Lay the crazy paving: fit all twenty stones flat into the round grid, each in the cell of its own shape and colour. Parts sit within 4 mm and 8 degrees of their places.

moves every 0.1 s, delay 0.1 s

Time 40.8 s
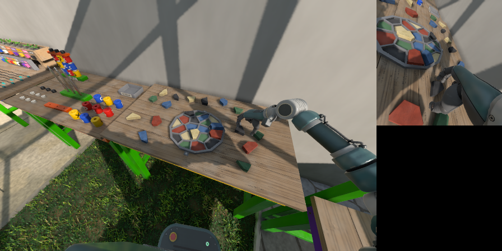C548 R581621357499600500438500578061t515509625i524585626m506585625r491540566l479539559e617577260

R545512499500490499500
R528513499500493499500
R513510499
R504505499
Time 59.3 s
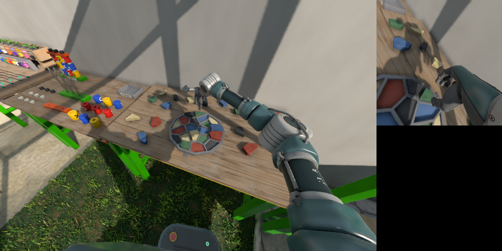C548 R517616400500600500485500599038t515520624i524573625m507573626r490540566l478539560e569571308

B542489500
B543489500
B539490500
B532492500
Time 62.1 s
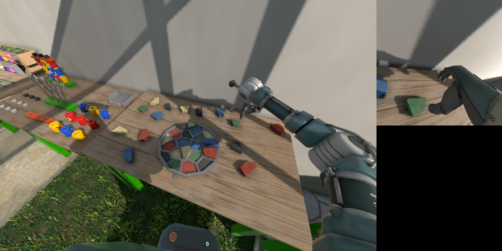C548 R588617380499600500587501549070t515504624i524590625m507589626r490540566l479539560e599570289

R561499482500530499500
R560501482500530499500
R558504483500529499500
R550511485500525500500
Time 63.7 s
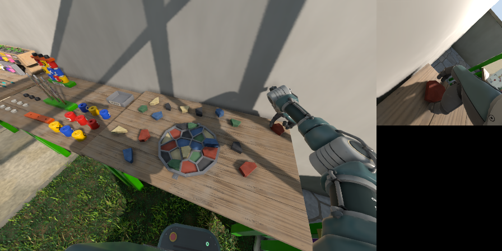C548 R627629369500600500599500486065t515507624i524588625m507587625r490540566l479539559e598574288

R499504499t501512500i499493500m500494500r500500498l500501498
Rt500504500i500496500m500496500r500501500l500501500
R499501499t500498500i500495500m500495500r500500501l500500501
Rt500503500i500498500m500498500r500500501
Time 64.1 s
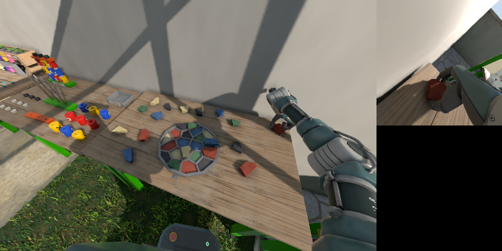C548 R627631369500600500599500486057t515511625i524583625m507583625r490541566l479539559e598574288

Rt501517498i499492500m500493499r500500498l500500498
Rt502530494i499487498m499488497r500500497
Rt502532493i499485498m499485496r500500497l501500497
R499498498t502532493i499482498m499483496r500500497l501501497
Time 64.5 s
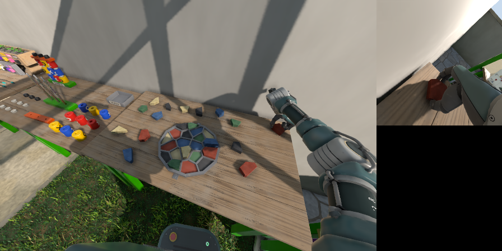C548 R627631369500600500599500486052t515514624i524582625m506581625r490540563l479539557e598574288

R499494498t502531493r500500497
R499489499t502529494i499484498m500485497r500500497l500500498
R499481499t502526495i499487499m500488498r500500497l500500498
R497476498t501523496i499489499m500490498l500500498
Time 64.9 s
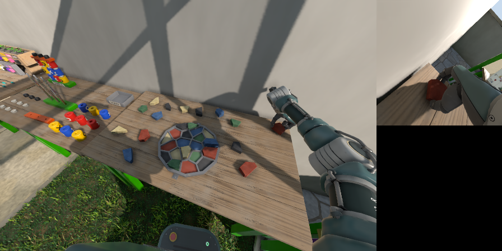C548 R627627369500600500599500486052t515514625i524581626m506580625r490540560l479540554e599573288

R489473494500497499500t501520497i499490499m500491498r500501497l500501498
R478476490500494500500t501518497i499490499l500501498
R464482484500490500500t501517498i499491499e516496485
R452490478499487500500r499501499l500501499e516500481
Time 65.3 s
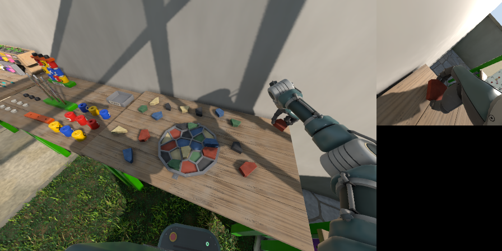C548 R619618365500600501600500494053t515513625i523582626m507581625r490541557l478541552e604570283

R443495473499485500500t501520497i500490499e514503482
R439498472499484501500t502523496i500489499m499489498r500501499e510506485
R438500472500483501500t502524496r500502499e507506489
R438500472500482501500e503505494
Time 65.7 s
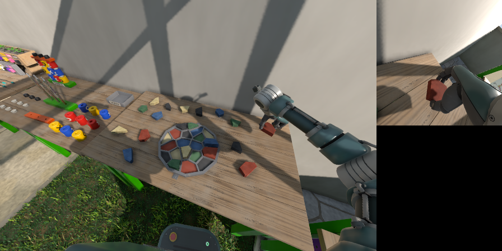C548 R595617354501600501599499517053t515513625i524581626m506580625r490542556l478542551e609572276

R438500472499483500500
R437499472499483500500e496504504
R437500472499483501500e495494509
R437499472499482501500e494479515
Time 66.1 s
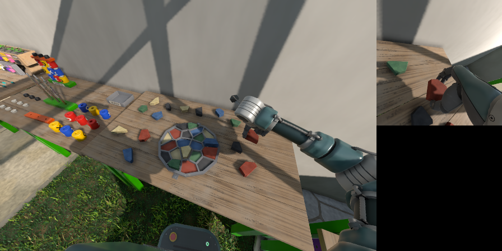C548 R570617343501600500591499541053t515513625i524581626m506580625r490543556l478542551e608573278

R437499472499482501500t502522496e489470522
R437500472499483500500e484467527
R437500473500483500500e477464531
R438499473500483501500e468461534
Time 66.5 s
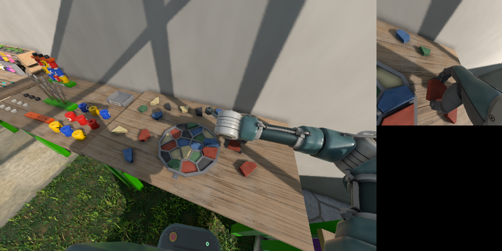C548 R544617331501600501578499562053t515513624i524581626m506580625r490543556l478542551e601560289

R438499472499483501500e459460534
R439499472499483500500e453471533
R439502472499483500500e450485530
R441504473499484500500e447489527
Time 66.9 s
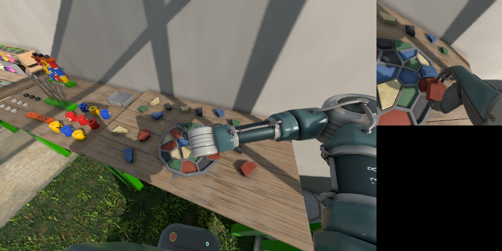C548 R519618320500600500561499580053t515513624i524581626m506580625r490543556l478542551e582548303

R449508476500486500500t501521497m500490498e453496522
R459509481500488500500e462504515
R473509488500492501500i499490499e476508508
R486506494
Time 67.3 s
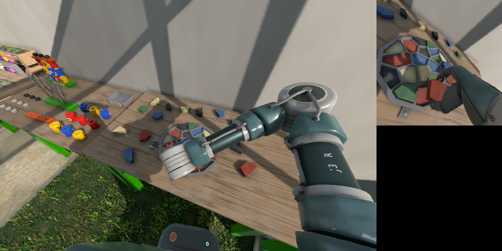C548 R502621312501600500546500589053t515513625i524581626m506580625r490543556l478542551e566548310

R495502497500499500500
R498501498
hold
hold
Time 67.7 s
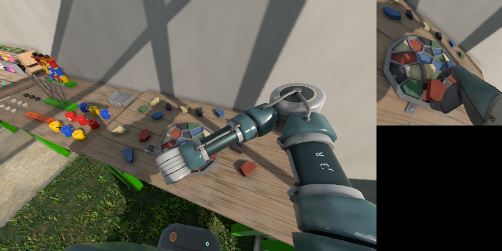C548 R501622311500600500545500589053t515513625i524581626m506580625r490543556l478542551e564549310

R499503500500499501500
R499507500
R499510500500499500500
R498511499
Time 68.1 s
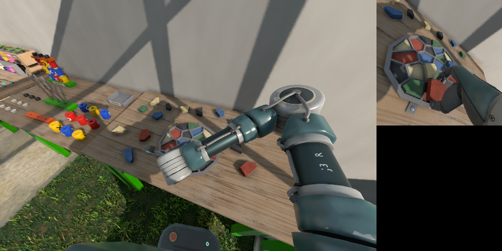C548 R501625311500600500544500590053t515513625i524581626m506580625r490543556l478542551e564551310

R498510499
R499509499t500517498i499492499m500492498
R499507499t500506500i500497500m500497500
R499504499t500501500i500499500m500499500
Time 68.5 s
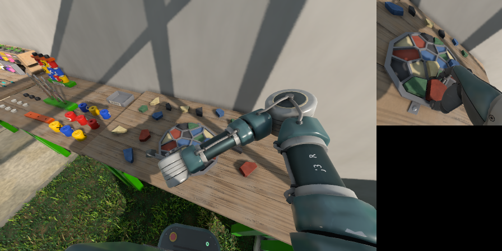C548 R500629311500600500544500590054t515512625i524581626m506580626r490543556l478542551e563554310

R499501500t500501500i500499500m500499500
Rr500497510l501497508
Rt500510499i500496499m500496499r500497509
Rt501517498i499493499m500493498r500499504l501499504
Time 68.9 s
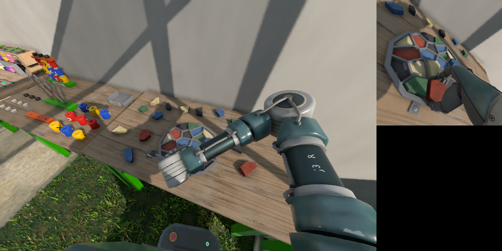C548 R500629312500600500544500590055t515511625i524581625m506580625r490540563l479539557e563554310

Rm500493499r500500498l500500499
Rt500504500i500498500m500498500r500500498
Rt500498500i500501500m500501500l500500499
Rt500497500i500502500m500502500
Rt500497500i500503500m500503500
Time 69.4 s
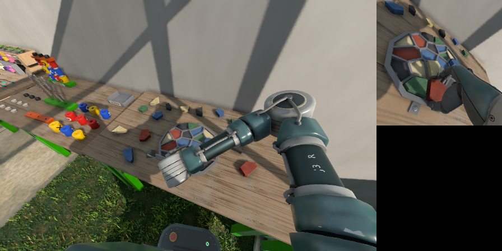C548 R500629312500600500544500590058t515509624i524583625m506581625r490541562l478539556e563554310

Rt500497500i500503500m500503500
hold
Rt500499500m500502500
R499499499t500501500m500502501
R499496499t500501500m500502501
R499492499
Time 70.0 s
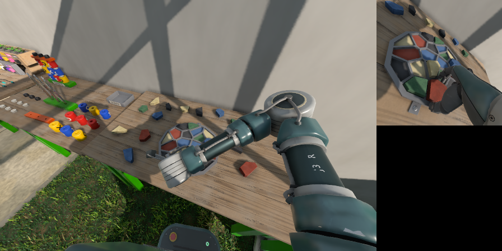C548 R500629311500600500544500590062t515508624i524585625m506585626r490541562l478539556e563554310

R499486500m500501500r500500501l500500501e502489499
R501482502r500500502l500500502e505485498
R505482509500501500500
R511484519500503500500t500502500i500499500m500498500r500500503l501500502
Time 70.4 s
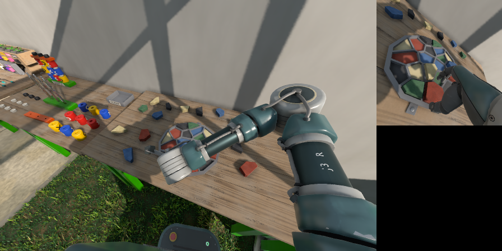C548 R502622313500600500544500590062t515508624i524585625m506586626r490541564l478539558e566548310

R519491535500506500500t500505500i500497500m500497499
R526497547500508500500t500502500i500499500m500498500e529493489
R531500556500508500500e528494488
R533499559500509500500e521497490
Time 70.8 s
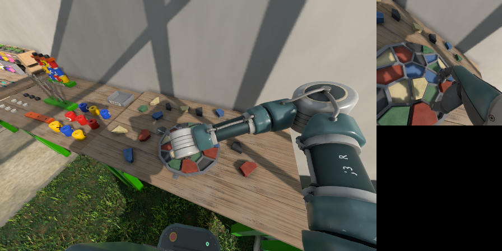C548 R512620331500600500553501585058t515511624i524583625m506583626r490540566l479539559e576545305

R534500560500509499500e515500493
R534500561501509499500e511502495
R535500561501509500500e505505498
R534500561501510500500e499506501
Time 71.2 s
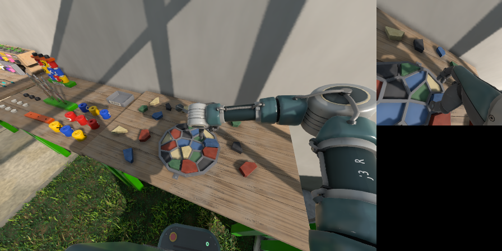C548 R526620357500600499564501577058t515510624i524584625m506583626r490540566l479539559e581546303

R534500561501510500500e493507504
R533500560501509500500e486510508
R533500560501509499500e480513510
R532503558501509499500e471515513
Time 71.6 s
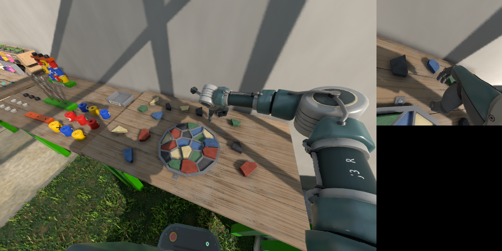C548 R541620383500600499574501568058t515510624i524584625m506583626r490540566l479539559e576549305

R527508551501508500500
R521511541501506500500
R513511526501504499500
R505510512
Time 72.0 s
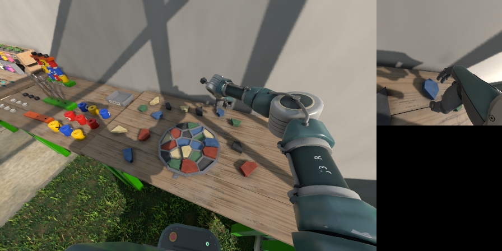C548 R551623400500600499580501560058t515510624i524584625m506583626r490540566l479539559e564556310

R500506503
R498502500501500500500
hold
hold
hold
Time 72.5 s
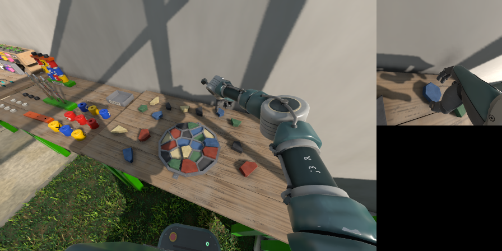C548 R552625402500600500580500560058t515510624i524584625m506583626r490540566l479539559e562558310

hold
R499503498
R498507498t500502500i500498500m500498500
R498509498t500505500i500497500m500497499
R499509499t500501500m500498500
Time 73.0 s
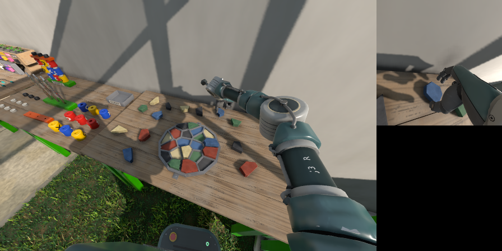C548 R551627402500600500580500560056t515511624i524583625m506582626r490540566l479539559e562559310

R499507499t500504500i500497500m500497500
R499504499t501511499i500494500m500494499r500500498l500500498
R499502498t500504500i500496500m500496500r500500501l500500501
Rt500499500i500495500m500495500r500500501l500500501
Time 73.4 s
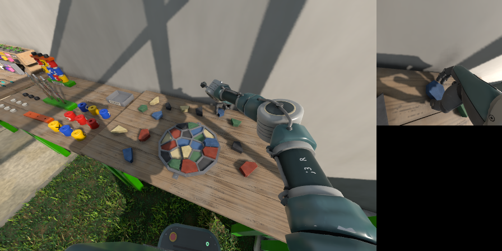C548 R551630402500600500580500560044t515518624i524577625m506577625r490540565l479539558e561561310

Rt500501500i500499500m500499500
R499500499t501515497i499494499m500495498r500500498l500500499
R499500499t502528493i499489498m500491497r500500497l501500497
Rt502531491i499486497m499487496r500500497
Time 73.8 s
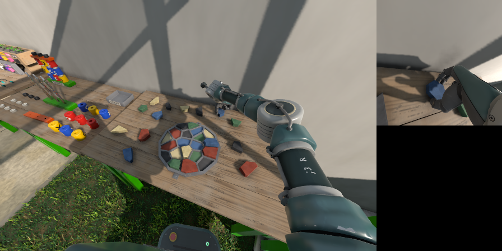C548 R551630402500600500580500560041t515519624i523575625m506576625r490540565l479539559e561561310

Rr500500497l501501497
R499495499t503530491i499484497m499485496r500500497
R499489499r500500497l500500498
R499482498t503529492r500500497l500500498
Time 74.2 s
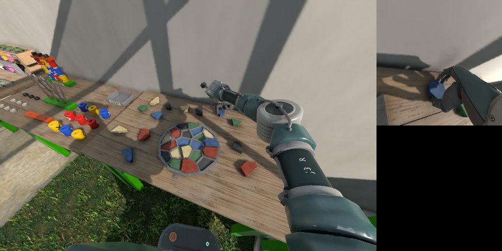C548 R551629402500600500580500560039t515521624i524575625m506576625r490540561l479540555e561560310

R499477497500498500500t503527492i499486497m500487496l500500498
R497474495500493500500t502525494i499488498m500488497r500501497l500501498e513482497
R495476492500487500500t502522495i499489498m500490498l500501498e522481494
R491483486500477500500t502521495i499490498e532483489
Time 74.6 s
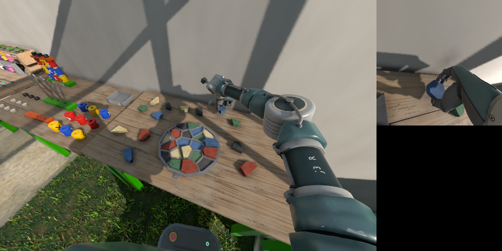C548 R551621400500600500576500565040t515520624i524574625m507575625r490541558l479540553e568554308

R488491481500468500500t502519496i499491498m499491498r499501499l500501499e539489485
R486495478500462500500t502517497l500501499e541492481
R484497476500459501500r500501499e537494481
R483499476500458501500t502519496r500501499
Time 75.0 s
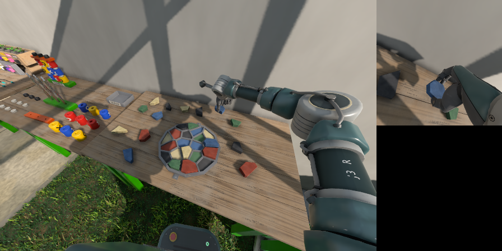C548 R546618393500600500538500593040t515520624i524574625m506575625r490542557l478542551e584549301

R484500476500459500500t502520495
R484499477500459500500
R484499477499458501500
R484499477499458501500t502522494i499489498m500490497
